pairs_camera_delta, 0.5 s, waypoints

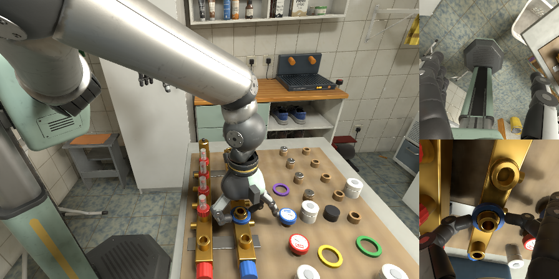R 74 183 507, 5 85 52, 93 -23 28, 43, tips 0 -33 129, 23 91 138, 0 29 130, -23 82 143. L -212 -218 844, 4 85 52, 72 34 -61, 126, tips 0 76 145, 23 -74 147, 0 -74 147, -23 -74 147. Base. Camera 482, -4 -85 -52

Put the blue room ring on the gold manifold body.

R: position x=+0 y=+1 z=+0 grip=+13 thumb thumb_x=+0 thumb_y=-5 thumb_z=+3 index index_x=+0 index_y=+6 index_z=-5 middle middle_x=+0 middle_y=+8 middle_z=+5 ring ring_x=+0 ring_y=+12 ring_z=-8 | L: position x=+0 y=+0 z=+0 | base forward=+0 left=+0 turn_left=+0.0
